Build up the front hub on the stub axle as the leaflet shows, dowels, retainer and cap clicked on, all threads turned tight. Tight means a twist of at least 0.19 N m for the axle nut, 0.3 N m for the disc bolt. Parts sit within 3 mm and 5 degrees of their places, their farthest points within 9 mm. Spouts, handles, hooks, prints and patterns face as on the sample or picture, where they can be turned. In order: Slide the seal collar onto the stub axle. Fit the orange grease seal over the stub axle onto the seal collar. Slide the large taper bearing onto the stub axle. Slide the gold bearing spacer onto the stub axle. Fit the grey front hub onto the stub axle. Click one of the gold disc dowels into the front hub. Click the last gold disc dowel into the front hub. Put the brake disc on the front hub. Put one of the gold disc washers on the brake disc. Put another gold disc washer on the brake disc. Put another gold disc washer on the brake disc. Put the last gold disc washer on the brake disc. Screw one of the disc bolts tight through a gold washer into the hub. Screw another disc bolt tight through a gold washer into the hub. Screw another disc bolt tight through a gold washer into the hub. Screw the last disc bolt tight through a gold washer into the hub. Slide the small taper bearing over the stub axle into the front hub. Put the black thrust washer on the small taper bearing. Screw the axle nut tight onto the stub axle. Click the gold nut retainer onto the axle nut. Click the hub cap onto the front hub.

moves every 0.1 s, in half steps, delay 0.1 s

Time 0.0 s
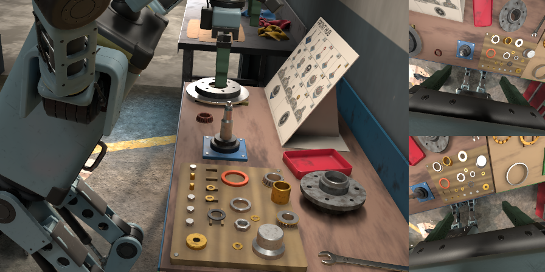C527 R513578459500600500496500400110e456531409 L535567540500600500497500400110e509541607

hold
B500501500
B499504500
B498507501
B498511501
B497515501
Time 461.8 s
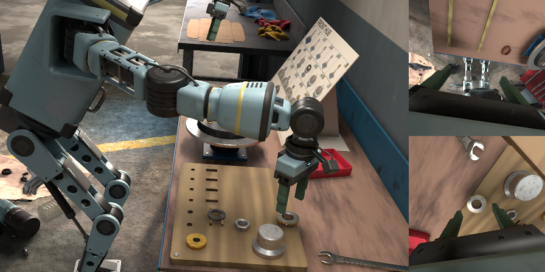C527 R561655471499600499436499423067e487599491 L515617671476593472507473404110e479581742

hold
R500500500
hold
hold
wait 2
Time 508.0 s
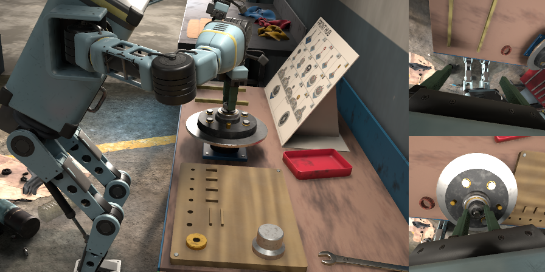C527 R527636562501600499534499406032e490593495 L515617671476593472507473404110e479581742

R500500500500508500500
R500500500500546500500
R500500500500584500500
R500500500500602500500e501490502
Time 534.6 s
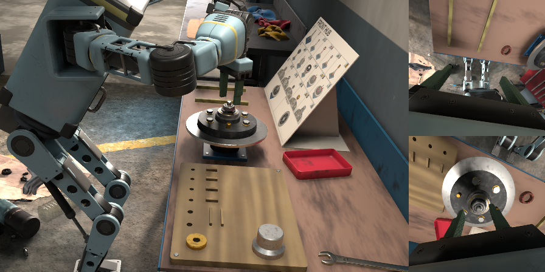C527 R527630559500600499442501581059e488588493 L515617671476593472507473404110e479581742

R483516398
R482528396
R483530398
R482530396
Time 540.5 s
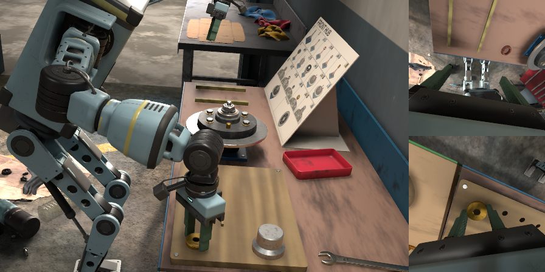C527 R509668447499600500441499581043e436596468 L515617671476593472507473404110e479581742

R503454516500496500500
R509446546500496500500
R513452578500496500500
R515460596
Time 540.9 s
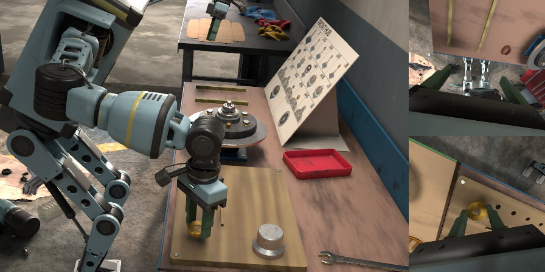C527 R510660452499600500439500579043e434594468 L515617671476593472507473404110e479581742

R516466600
R517468602
R518470604
R518470604
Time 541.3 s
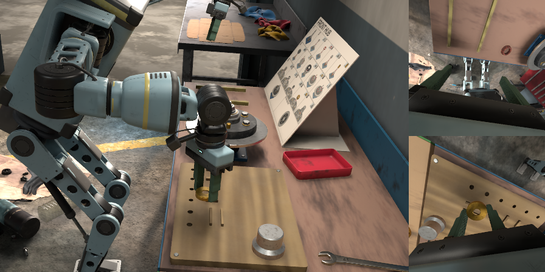C527 R513651473500600499438501579043e435594468 L515617671476593472507473404110e479581742

R520470603
R518470604
R518470604e554504510
R518470604e559500514
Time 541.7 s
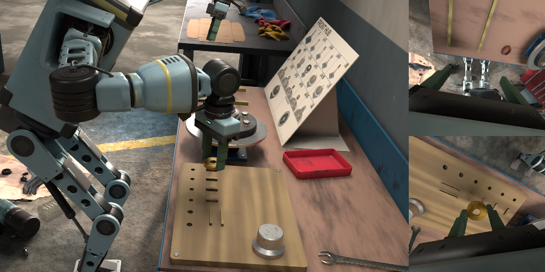C527 R517645496500600499438501579043e444596469 L515617671476593472507473404110e479581742

R518468604e570500521
R517470602e574500526
R517470602e575500530
R518470604e577496535
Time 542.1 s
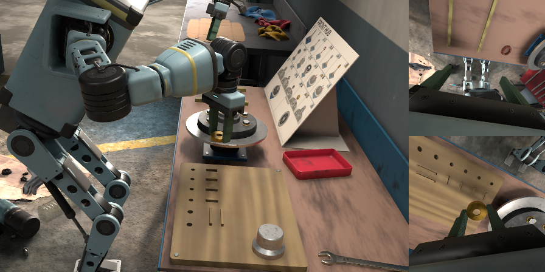C527 R520638519500600499438501579043e458596473 L515617671476593472507473404110e479581742

R518470604
R520468603
R517470602
R516474600502500499500e570478557
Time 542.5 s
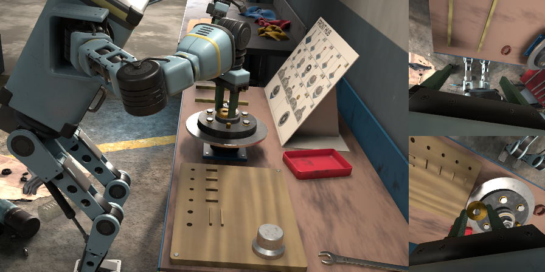C527 R524631541500600499438501579043e476595483 L515617671476593472507473404110e479581742

R516484594e561470558
R513502570e541484541
R507518540
R503516516
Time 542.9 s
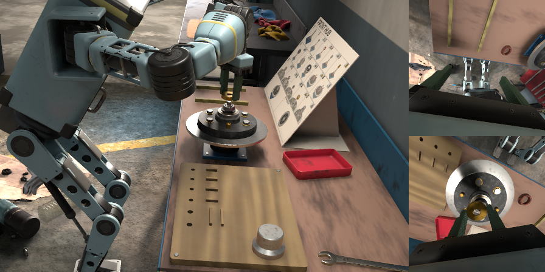C527 R527628561501600499438501579043e490590494 L515617671476593472507473404110e479582742

hold
hold
hold
hold
hold
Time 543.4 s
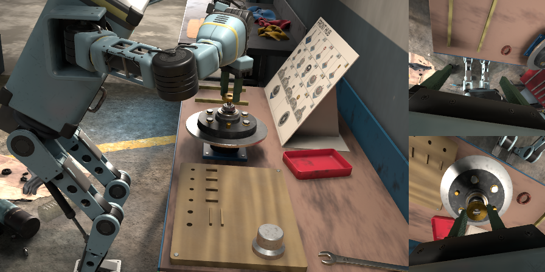C527 R528630563501600500438501579043e491591495 L515617671476593472507473404110e479581742

hold
R500508500
R500518500
R500522500
R500520500
R500518500
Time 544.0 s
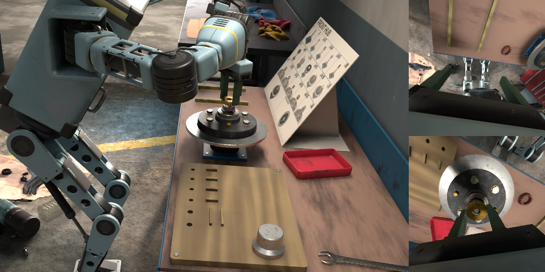C527 R528633563501600500438501579043e491593495 L515617671476593472507473404110e479581742

R500516500
R500510500
hold
hold
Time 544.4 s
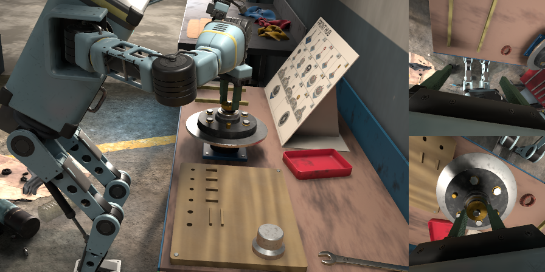C527 R528636563501600500438501579043e490594495 L515617671476593472507473404110e479581742

R500508500
R500514500
R500518500
R500524500
R498530501
R498532501
